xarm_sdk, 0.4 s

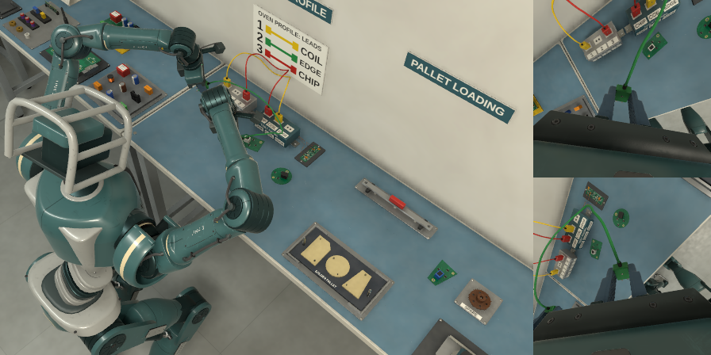R 415 -136 1084, 31 3 -95, -65 -72 -24, 23. L 499 87 1082, 30 7 -95, -62 -74 -24, 23. Base. Camera -236 -825 2168, 45 40 -80, 68 -73 2
right.set_servo_cartesian([415.5, -136.4, 1083.8, -165.9, -11.8, -44.8])
right.set_gripper_position(176)
left.set_servo_cartesian([499.3, 87.1, 1082.4, -165.6, -10.3, -42.7])
left.set_gripper_position(176)
base.move(0.0, 0.0, 0.0)

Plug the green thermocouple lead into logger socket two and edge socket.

right.set_servo_cartesian([506.9, -126.0, 1091.3, -167.9, -23.0, -31.2])
right.set_gripper_position(0)
left.set_servo_cartesian([562.7, 104.5, 1092.0, -167.4, -21.5, -29.8])
left.set_gripper_position(0)
base.move(0.0, -0.2, 0.0)
